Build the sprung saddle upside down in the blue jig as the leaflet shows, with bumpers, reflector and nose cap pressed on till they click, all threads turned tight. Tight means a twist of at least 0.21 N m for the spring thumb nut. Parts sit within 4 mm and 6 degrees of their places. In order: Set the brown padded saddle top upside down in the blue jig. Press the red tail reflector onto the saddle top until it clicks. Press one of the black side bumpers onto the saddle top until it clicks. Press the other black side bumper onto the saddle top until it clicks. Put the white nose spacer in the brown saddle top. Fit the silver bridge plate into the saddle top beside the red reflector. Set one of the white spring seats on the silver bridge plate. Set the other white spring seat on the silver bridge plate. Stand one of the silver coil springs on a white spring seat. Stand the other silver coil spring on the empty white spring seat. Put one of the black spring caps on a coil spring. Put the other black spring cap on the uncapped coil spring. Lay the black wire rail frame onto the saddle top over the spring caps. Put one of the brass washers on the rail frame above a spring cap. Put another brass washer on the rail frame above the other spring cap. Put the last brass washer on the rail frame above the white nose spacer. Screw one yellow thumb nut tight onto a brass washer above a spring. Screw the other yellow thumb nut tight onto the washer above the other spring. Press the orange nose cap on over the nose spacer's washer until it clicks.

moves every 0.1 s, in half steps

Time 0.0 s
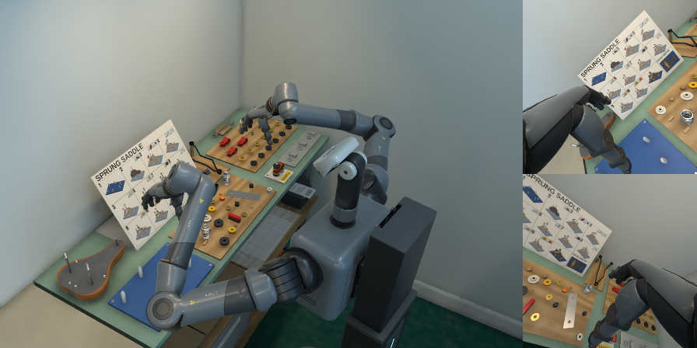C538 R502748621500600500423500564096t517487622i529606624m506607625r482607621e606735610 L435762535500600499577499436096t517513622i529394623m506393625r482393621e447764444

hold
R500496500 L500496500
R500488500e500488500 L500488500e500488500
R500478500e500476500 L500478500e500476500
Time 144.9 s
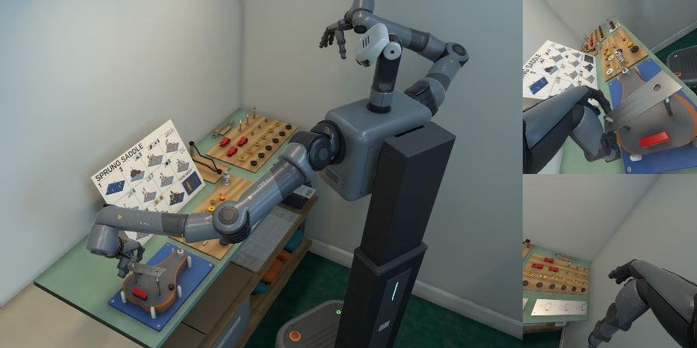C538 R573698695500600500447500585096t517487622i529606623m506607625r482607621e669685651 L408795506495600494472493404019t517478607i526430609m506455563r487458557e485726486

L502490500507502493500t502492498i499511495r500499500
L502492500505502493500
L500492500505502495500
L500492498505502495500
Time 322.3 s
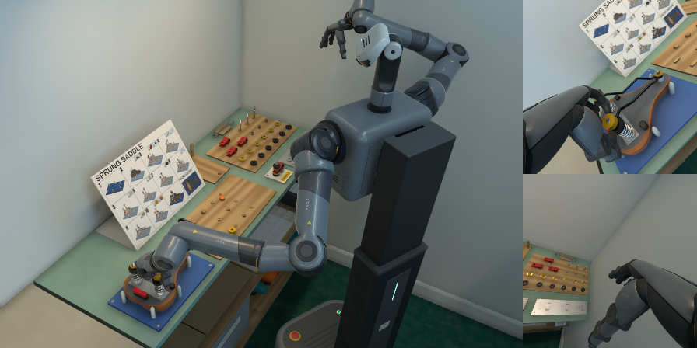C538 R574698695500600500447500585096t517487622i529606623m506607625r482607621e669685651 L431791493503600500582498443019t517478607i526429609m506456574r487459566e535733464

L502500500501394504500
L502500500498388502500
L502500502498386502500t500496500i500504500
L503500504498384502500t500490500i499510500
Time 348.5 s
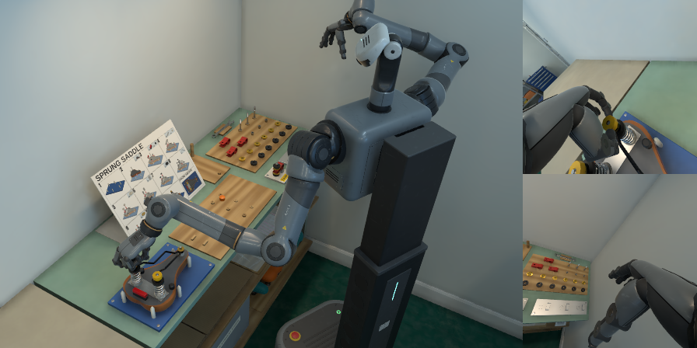C538 R574698695500600500447500585096t517487622i529606623m506607625r482607621e669685651 L411790504497600502581501559010t516473608i525437609m506455563r486457556e518761496

L498504500500592500500
L496504501500612500500
L496504501500616500500
L496504501500612500500t503493498
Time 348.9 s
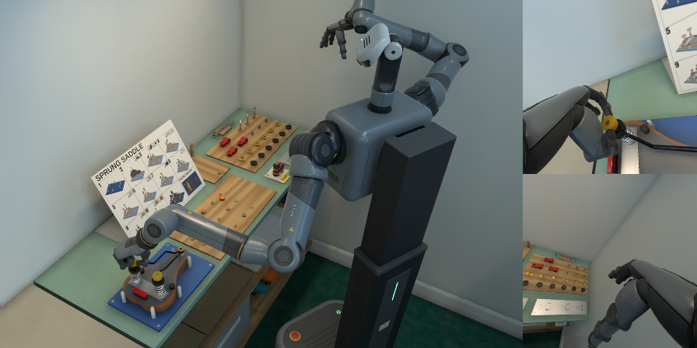C538 R574698695499600500447500585096t517487622i529606623m506607625r482607621e669685651 L410790505500600503599501486010t516473607i525437609m506455563r486457556e521749479

L498504500500608500500e455428454
L498504500502606498500
L498504502502606498500
L499504504502608500500
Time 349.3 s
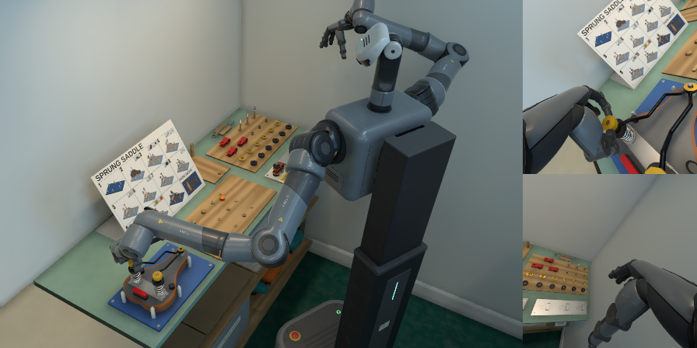C538 R574698695499600500447500585096t517487622i529606623m506607625r482607621e669685651 L410790505503600502559500419011t517473608i525437609m506455563r486457556e508736474

L499504504500612500500
L501504504500616500500
L501506506500616500500
L500502502500588498500t501496499i499505498
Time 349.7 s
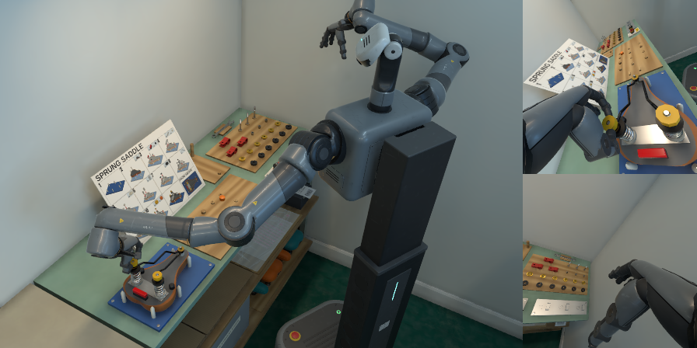C538 R574698695499600500447499585096t517487622i529606623m506607625r482607621e669685651 L410791506503600500478501402011t517473608i525437608m506455563r486457556e485728487

L500500500500542498500t499500500i500500501
L500502500500512500500t499501500i500499500
Lt499502500i500498500
Lt500503500i500498499
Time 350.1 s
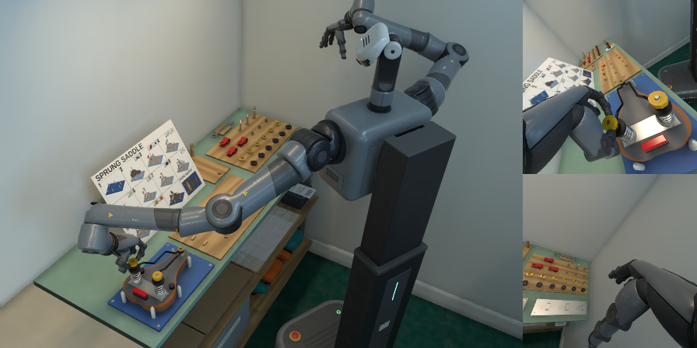C538 R574698695500600500447500585096t517487622i529606623m506607625r482607621e669685651 L410790506504600500460501408013t517474608i526435609m506455563r486457556e480726493

Lt500504500i500497500
Lt501505500i501494500m500501505r500502504
Lt500502500m500500506r500501505
L500498500500490500500i500497500m500500506r500501505
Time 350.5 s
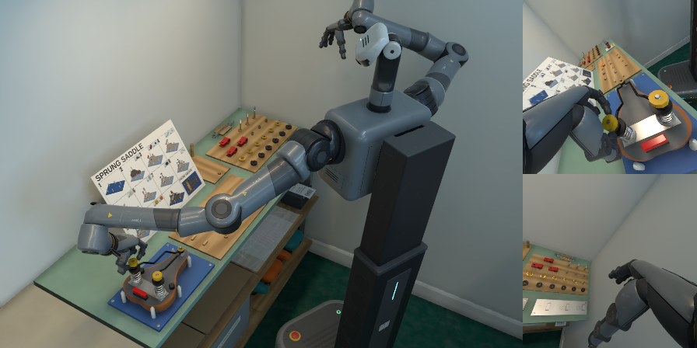C538 R573698695500600500447500585096t517487622i529606623m506607625r482607621e669685651 L410791506504600499460501408020t517479608i526429609m506456567r487459559e480726493

L500500498498452502500t500499500m500500506r500501506
L501500494497412506500m500500505r500501505
L503496490499394504500m500501505r500501505
L503494492501392504500
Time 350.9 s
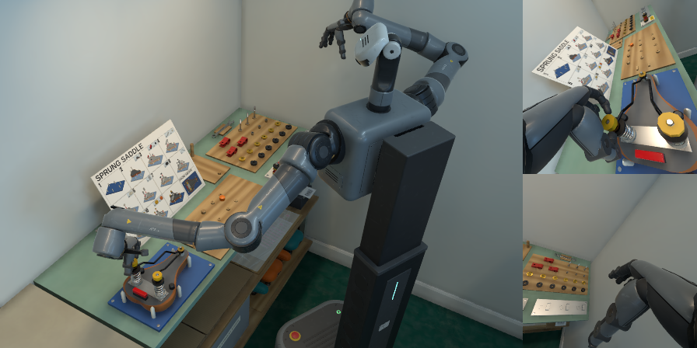C538 R573698695500600500447500585096t517487622i529606623m506607625r482607621e669685651 L410791505502600499514498401019t517478608i526429609m506456573r487460565e496731479

L501498494500392502500
L501500496500392502500e590528467
L502500498500394502500
L502498500501396504500
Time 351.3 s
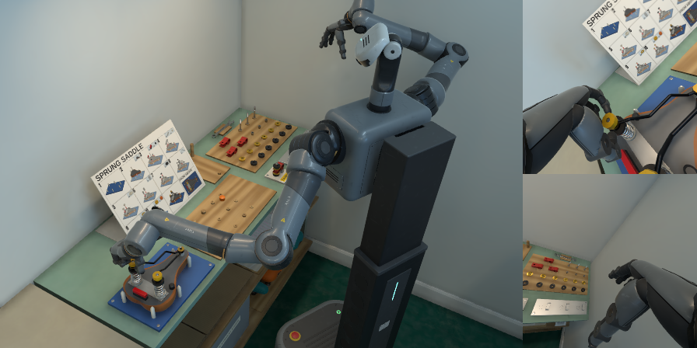C538 R573698695500600500447500585096t517487622i529606623m506607625r482607621e669685651 L410791504503600499581497442019t517478608i526429609m506456575r487460567e514737471

L502498502501396504500e547564532
L504500501501394504500t500497500i500502500
L502500502498392502500t500492500i499508500
L503500504498398500500t500494500i499504500
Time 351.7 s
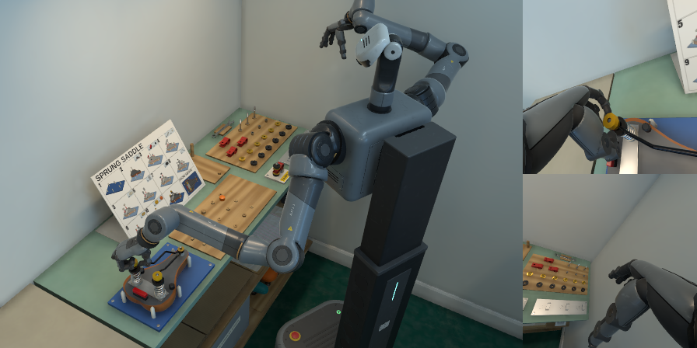C538 R574698695500600500447500585096t517487622i529606623m506607625r482607621e669685651 L411790504501600501599499517015t517476608i526431609m506456575r487460567e521751481

L500500502498442500500t501498499i500502499m500500499r500500499
L500500500498494500500t501496498i500503498m500500497r500500497
L498500498498550500500t501493497i499506497
L498500498500590500500m500500497r500500497
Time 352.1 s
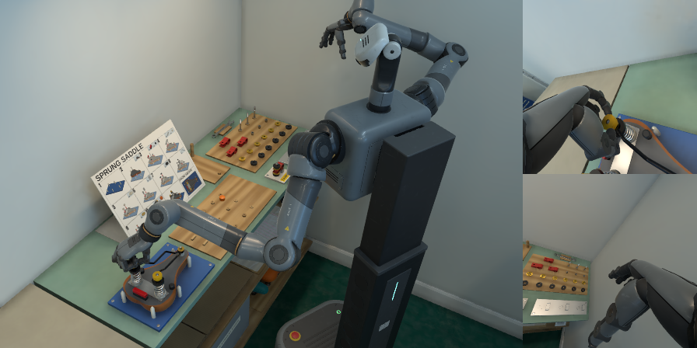C538 R574699695500600500447500585096t517487622i529606623m506607625r482607621e669685651 L411791504501600501597499526011t517473607i526434608m506456572r487460564e520753484

L496500499500606500500t501492498i500507498m500500497r500500497
L496500501502610500500i499508498m500500497r500500497
L496500501502606500500m500500497r500500497
L498500500502602500500t501492497m500500497r500500497
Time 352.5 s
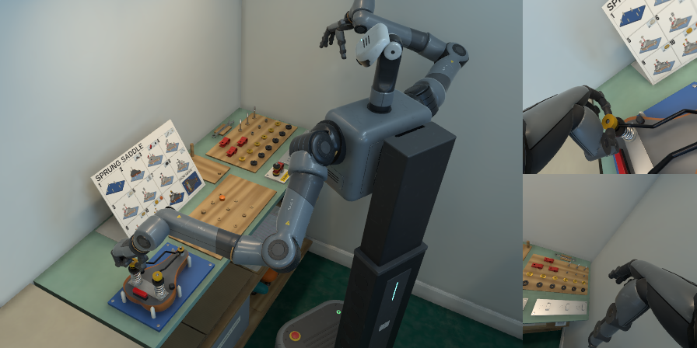C538 R574698695500600500447500585096t517487622i529606623m506607625r482607621e669685651 L411791504502600500586498449009t517471607i526435608m506456569r487460561e516737471

L498502502502604500500m500500497
L499500504502608500500i499508497m500500497r500499497
L499500504502610500500
L499502506502612498500m500499498
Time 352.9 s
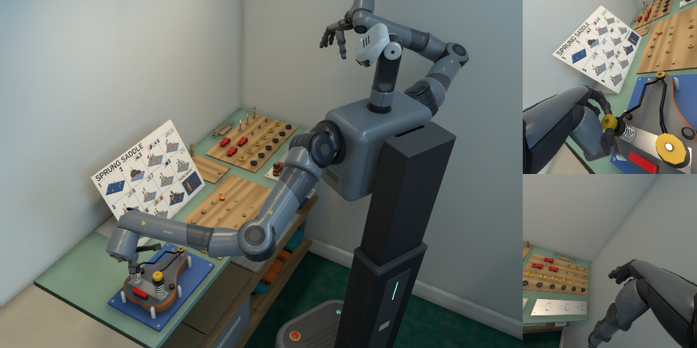C538 R574698695500600500447500585096t517487622i529606623m506607625r482607621e669685651 L410791505501600499523499403009t516471607i526435608m506456566r487459558e499730476

L501500506500610498500t502493498m500499498r500499499
L503500506500606498500t502494498i500506498
L503498504500574498500t501497499i500502499m500501500
L502498500500532498500t500499500i500499500m500501501r500501500
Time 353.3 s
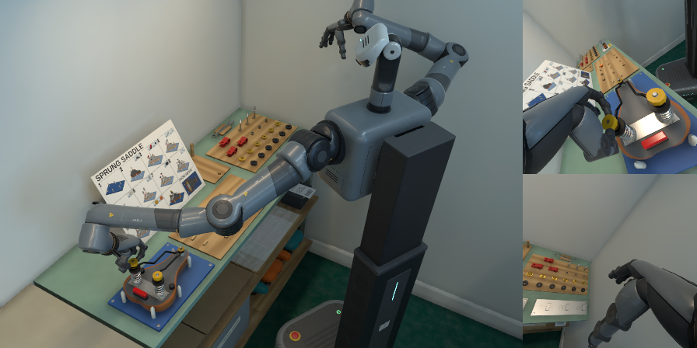C538 R573698695500600500447500585096t517487622i529606623m506607625r482607621e669685651 L410791506501600500453500411010t517472607i526435608m506455564r487458557e480725492

L502498500t499501500i500499500
L502498500498502500500t499502500i500499500m500500501
Lt500503500i500498500
Lt500504501i500496500
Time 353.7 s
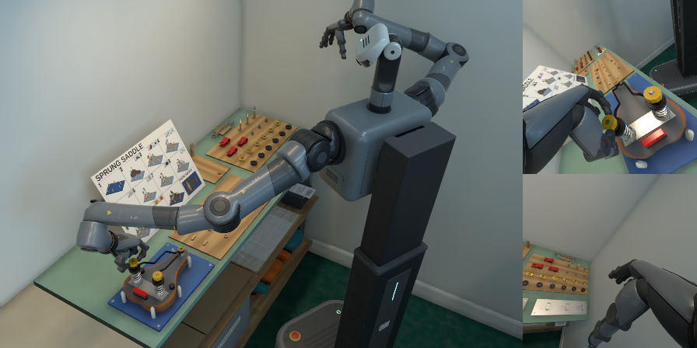C538 R574698695500600500447500585096t517487622i529606623m506607625r482607621e669685651 L410791506501600499450500414013t516474607i526433608m506456565r487459557e479725493

Lt500503500
L500500500500498500500t500503500m500500503r500500504
L500502498500466500500t501502499m500500506r500501505
L500502498500420502500t501501500m500501507r500501506
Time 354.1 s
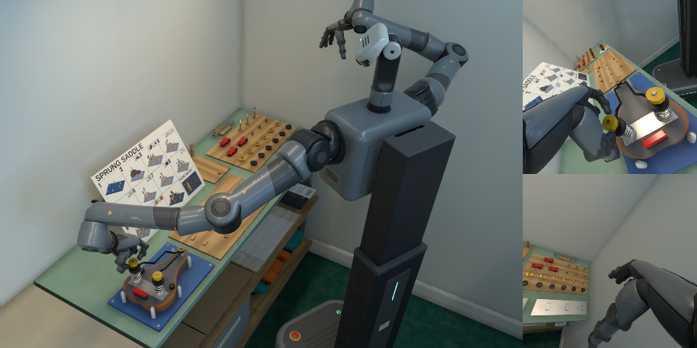C538 R573699695500600500447500585096t517487622i529606623m506607625r482607621e669685651 L410791506501600499459499409018t516478607i526430608m506456568r487459560e481726491

L501498494500394502500m500500506r500500506
L501494492500388502500i500499501m500500504
L501496494502388502500t501500500r500500503
L500498498502392502500
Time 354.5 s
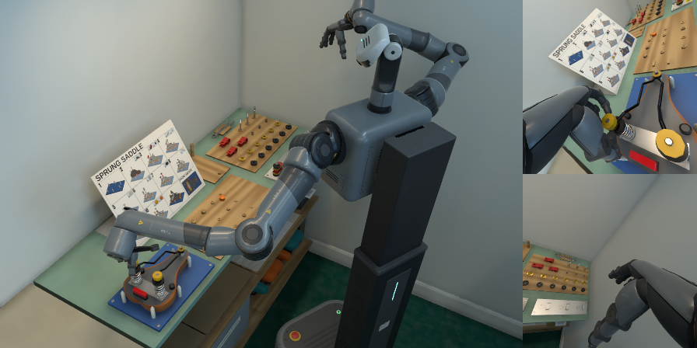C538 R574698695500600500447500585096t517487622i529606623m506607625r482607621e669685651 L410791504502600499538498408019t517478607i526429609m506457574r487460566e502731473

L500500498500398502500r500500501
L502500500500404502500
L504500499503404504500e557538500
L504500499501402504500
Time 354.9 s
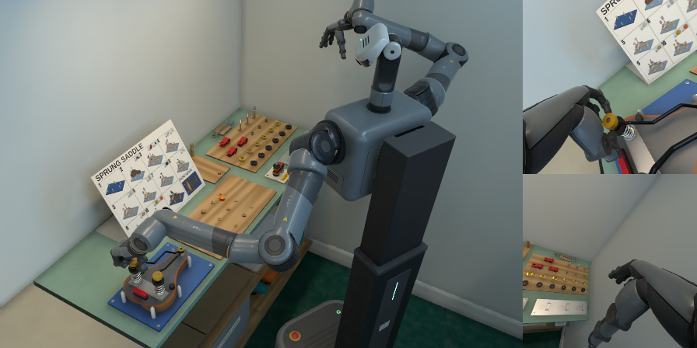C538 R573698695500600500447500585096t517487622i529606623m506607625r482607621e669685651 L411791504502600500591498459019t517478607i526429609m506457574r487460566e517735469

L502500502500398502500t500498500i500503499m500500501
L501498504500392502500t500492500i499508499
L501500504498394502500t500494501i500504500
L500500502498434502500t500497499i500502499m500500499r500500499
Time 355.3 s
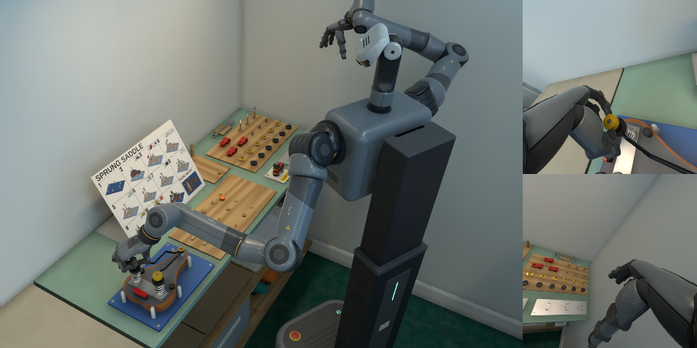C538 R574698695500600500447500585096t517487622i529606623m506607625r482607621e669685651 L411791504501600502594499534011t517474608i526434609m506457575r487460567e519751481

L500500502498486500500t500503500i500501500m500499500r500501500
L498500500498542498500t501499499i500504499m500500498r500500499
L496500499500584500500t501495498i500507497m500500497r500500497
L498500498500602500500t501493498i500508497
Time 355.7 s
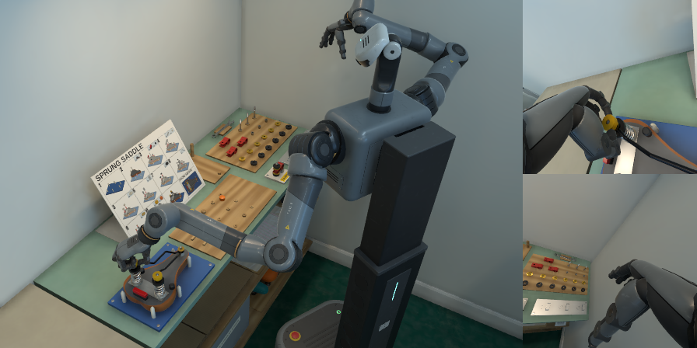C538 R574698695500600500447500585096t517487622i529606623m506607625r482607621e669685651 L411791504501600501599499512011t518474607i526436608m506456573r487460565e520747477

L498498500500606500500t500492498i499509497m500500497r500500497
L498498500502602500500m500500497r500500497
L498500500502598500500t501492498i499509497m500500497
L498500500502598500500m500500497r500500497e442464506
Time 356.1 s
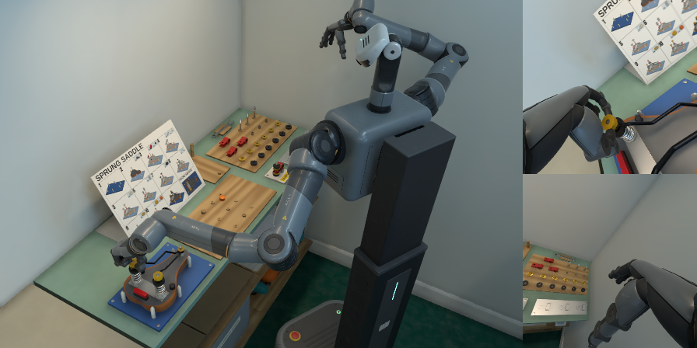C538 R574698695500600500447500585096t517487622i529606623m506607625r482607621e669685651 L411791504502600499580498440010t517473607i525436608m506456570r487460561e513731468

L498500502502600500500m500500497r500500497
L499498504502604500500m500500497
L499500506502606500500
L501500506502606498500m500500497r500499498
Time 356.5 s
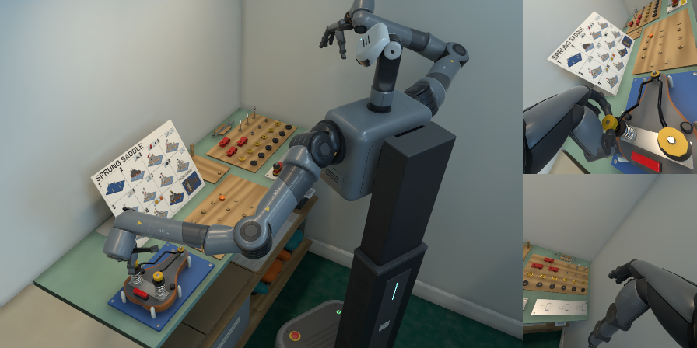C538 R574698695500600500447500585096t517487622i529606623m506607625r482607621e669685651 L410791505501600499516499401010t517473607i525437608m506456566r487460559e497728476

L501500506500606498500
L501498504500580498500t501496499i500504499m500500499r500499500
L500496502500538498500t500501500i500500501m500500502r500501501
L502498500500512500500i500499500m500500502
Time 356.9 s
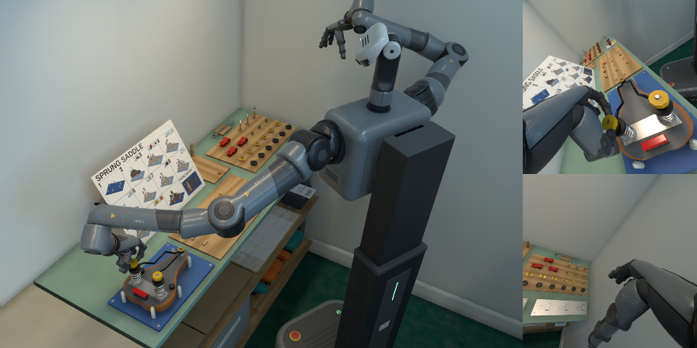C538 R573699695500600500447500585096t517487622i529606623m506607625r482607621e669685651 L410791506501600499461500408010t517473608i526436609m506456565r487459558e482725489

Lt500502499i500499499
Lt500502500i500498499
Lt500503500i500497500
Lt500505500i500494500m500500504r500500504
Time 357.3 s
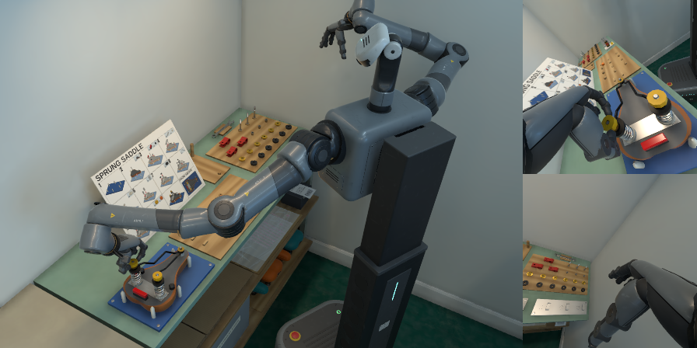C538 R574698695500600500447500585096t517487622i529606623m506607625r482607621e669685651 L410791505501600499460500408014t517476608i526433609m506456566r487460558e482725489

Lt500503500m500500506r500500505
Li500497500m500500506r500500506
L500500498500490500500m500500505r500500505
L498502498498450498500
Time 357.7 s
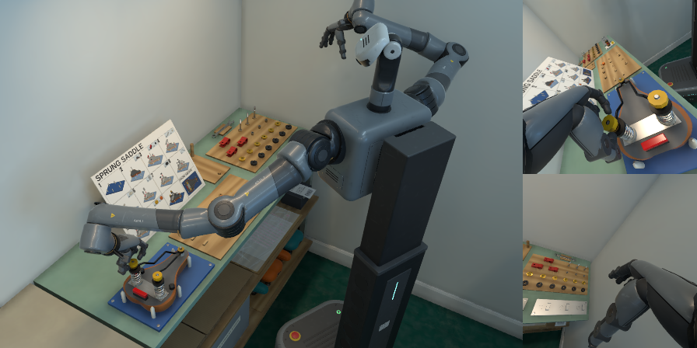C538 R574698695500600500447500585096t517487622i529606623m506607625r482607621e669685651 L410791506501600499463500407020t517479608i526429609m506456573r487460565e482725489

L500502498498410498500m500500502
L501498494500392502500
L501496492501390504500e601512425
L503498494500390502500e594498437
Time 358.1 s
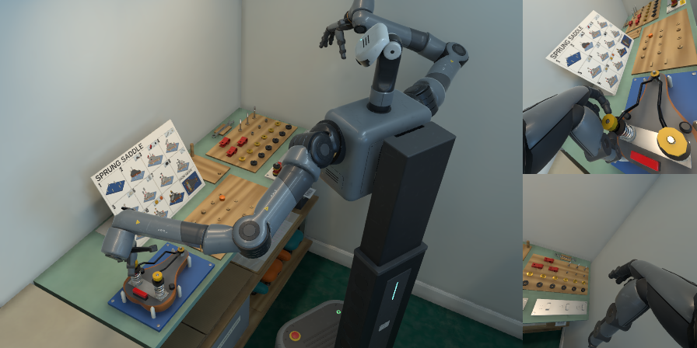C538 R574698695500600500447500585096t517487622i529606623m506607625r482607621e669685651 L410791504502600498535497406020t517479608i526429609m506456574r487460566e501728473

L502498498502394502500e588520464
L502500500503398504500e575542488
L502500500501400504500t501499500i500501500
L502498500500400502500t500493500i499507500
